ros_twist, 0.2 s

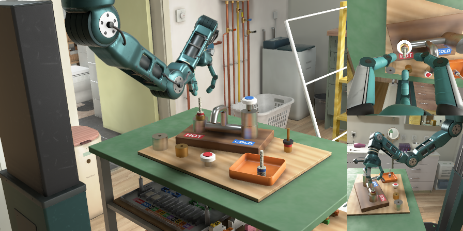R 589 145 203, 0 0 -100, -32 -95 0, 46, tips 0 -31 152, 27 16 152, -27 16 152. Base. Camera -512 -925 631, 63 70 -32, 73 -68 -6

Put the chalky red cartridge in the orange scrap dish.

twist: {linear: {x: -0.002, y: 0.009, z: -0.041}, angular: {x: 0.01, y: 0.00, z: 0.02}}
gripper: {position: 0.046}
thumb: {thumb_x: 0.000, thumb_y: 0.000, thumb_z: 0.000}
index: {index_x: 0.000, index_y: 0.000, index_z: 0.000}
middle: {middle_x: 0.000, middle_y: 0.000, middle_z: 0.000}
cmd_vel: {linear: {x: 0.000, y: 0.000}, angular: {z: 0.00}}
